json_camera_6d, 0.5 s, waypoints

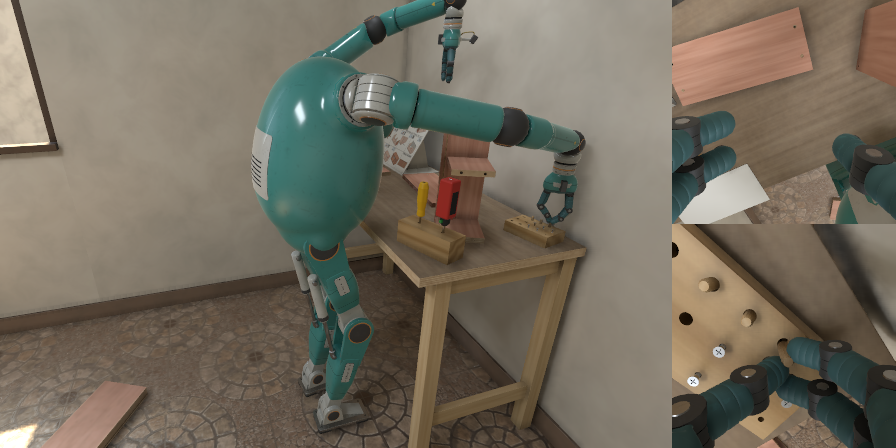R 661 -17 1267, -1 91 41, 97 11 -22, 0, tips 0 -6 144, 12 10 147, -12 2 144. L 379 -498 1401, 1 91 41, -17 41 -90, 57, tips 0 38 145, 12 -37 146, -12 -37 146. Base. Camera 1325, 1 -91 -41
{"right": {"position": [0.661, -0.017, 1.267], "rotation": [0.249, -0.400, 0.882, 0.969, 0.109, -0.224], "gripper": 0.000, "thumb": [0.000, -0.006, 0.144], "index": [0.012, 0.010, 0.147], "middle": [-0.012, 0.002, 0.144]}, "left": {"position": [0.379, -0.498, 1.401], "rotation": [0.985, 0.061, -0.160, -0.171, 0.410, -0.896], "gripper": 0.057, "thumb": [0.000, 0.038, 0.145], "index": [0.012, -0.037, 0.146], "middle": [-0.012, -0.037, 0.146]}, "base": [0.000, 0.000, 0.000]}

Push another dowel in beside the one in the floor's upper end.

{"right": {"position": [0.564, -0.161, 1.227], "rotation": [0.200, -0.396, 0.896, 0.980, 0.066, -0.189], "gripper": 0.000, "thumb": [0.000, 0.005, 0.139], "index": [0.012, -0.005, 0.140], "middle": [-0.012, -0.003, 0.142]}, "left": {"position": [0.379, -0.498, 1.401], "rotation": [0.985, 0.062, -0.160, -0.171, 0.410, -0.896], "gripper": 0.058, "thumb": [0.000, 0.038, 0.145], "index": [0.012, -0.037, 0.146], "middle": [-0.012, -0.037, 0.146]}, "base": [0.000, 0.000, 0.000]}
